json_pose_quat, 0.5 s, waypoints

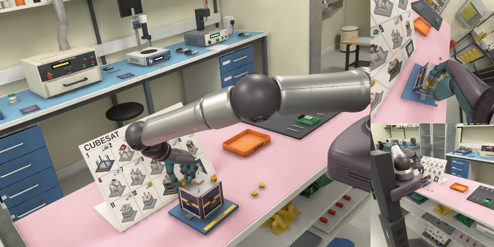R 528 314 988, 0 -1 -100, -11 -99 1, 21, tips 14 28 124, 24 64 125, 5 64 125, -10 42 56, -22 42 51. Base. Camera -223 833 1585, 73 -55 -41, -64 -75 -14
{"arm": {"position": [0.528, 0.314, 0.988], "rotation": [0.003, 0.999, -0.054, 0.000], "gripper": 0.021, "thumb": [0.014, 0.028, 0.124], "index": [0.024, 0.064, 0.125], "middle": [0.005, 0.064, 0.125], "ring": [-0.010, 0.042, 0.056], "little": [-0.022, 0.042, 0.051]}, "base": [0.000, 0.000, 0.000]}

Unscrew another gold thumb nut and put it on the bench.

{"arm": {"position": [0.530, 0.313, 0.987], "rotation": [0.001, 0.851, -0.525, 0.002], "gripper": 0.028, "thumb": [0.015, 0.025, 0.124], "index": [0.023, 0.068, 0.125], "middle": [0.006, 0.068, 0.125], "ring": [-0.010, 0.041, 0.063], "little": [-0.022, 0.040, 0.058]}}
